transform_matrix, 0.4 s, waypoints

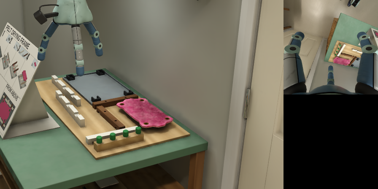R 492 -73 365, 0 0 -100, 0 100 0, 142, tips 0 -82 147, 71 41 147, -71 41 147. Base. Camera 314 -1137 732, 29 87 -39, 95 -30 3
matrix: -1.000 0.000 0.003 0.492 0.000 1.000 0.000 -0.073 -0.003 0.001 -1.000 0.365; gripper: 0.142; thumb: 0.000 -0.082 0.147; index: 0.071 0.041 0.147; middle: -0.071 0.041 0.147
base: 0.000 0.000 0.000

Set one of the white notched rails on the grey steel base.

matrix: -1.000 0.000 0.003 0.494 0.000 1.000 0.000 -0.073 -0.003 0.000 -1.000 0.365
base: 0.002 0.007 0.007
